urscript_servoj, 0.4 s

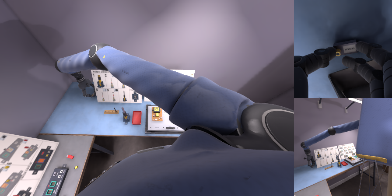R joints 87 -22 -130 35 -69 32 -157, 872 241 812, -9 -6 -99, 63 -78 -1, 22, tips 0 -23 174, 15 34 178, -15 9 172. Torso joints 766. Base. Head -22 54. Camera 126 -27 1572, 54 -22 -81, -37 -93 0
servoj([1.5104, -0.3761, -2.2759, 0.6134, -1.1959, 0.5521, -2.7362])
rq_move(218)
set_thumb([0.000, -0.023, 0.174])
set_index([0.015, 0.034, 0.178])
set_middle([-0.015, 0.009, 0.172])
set_torso([0.766])
set_base([0.000, 0.000, 0.0000])
set_head([-0.3843, 0.9438])

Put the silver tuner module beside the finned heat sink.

servoj([1.5532, -0.3725, -2.2559, 0.6415, -1.2271, 0.5660, -2.7181])
rq_move(237)
set_thumb([0.000, -0.016, 0.173])
set_index([0.015, 0.016, 0.174])
set_middle([-0.015, 0.017, 0.175])
set_base([0.000, 0.000, -0.0001])
